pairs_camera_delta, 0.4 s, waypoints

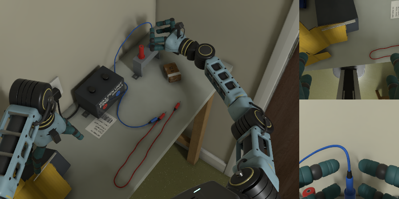R 7 -251 1306, -80 -49 35, 60 -65 46, 21, tips 19 -19 109, 19 19 109, -19 19 109, -19 -19 109. L -238 121 923, 0 58 82, 70 -58 41, 112, tips 19 66 131, 19 -66 131, -19 -66 131, -19 66 131. Base. Camera 1093, 0 -58 -82

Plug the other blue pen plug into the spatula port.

R: position x=+43 y=+75 z=-41 rotation rx=-11.4 ry=+8.5 rz=-22.0 grip=-1 thumb thumb_x=+0 thumb_y=+0 thumb_z=+0 index index_x=+0 index_y=+0 index_z=+0 middle middle_x=+0 middle_y=+0 middle_z=+0 ring ring_x=+0 ring_y=+0 ring_z=+0 | L: position x=+0 y=+0 z=+0 | base forward=+0 left=+0 turn_left=+0.0
